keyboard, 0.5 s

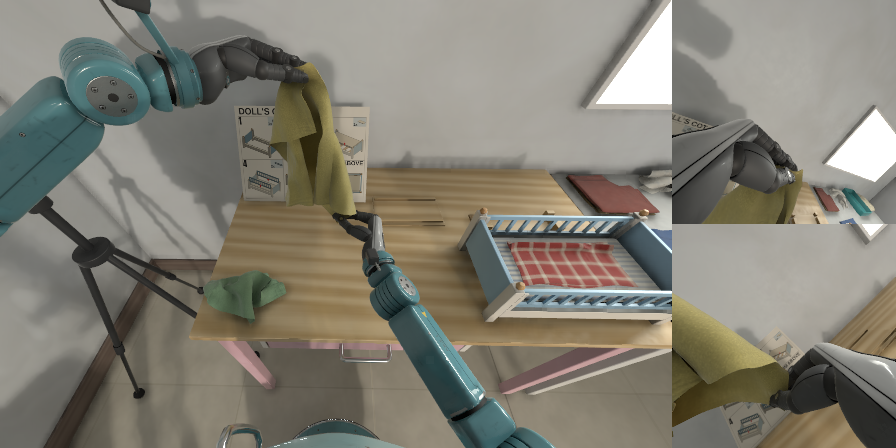R 9 448 420, -81 6 59, 59 0 81, 0, tips 16 41 125, 21 50 126, 6 46 125. L -51 137 404, 98 21 0, 0 0 -100, 0, tips 12 -43 124, 21 -49 125, 3 -50 128. Base. Head 0 49. Camera 1419, 0 75 66, 100 0 0

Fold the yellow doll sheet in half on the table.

R> d23 r27 s1 k4 q4 l8 L> a24 f20
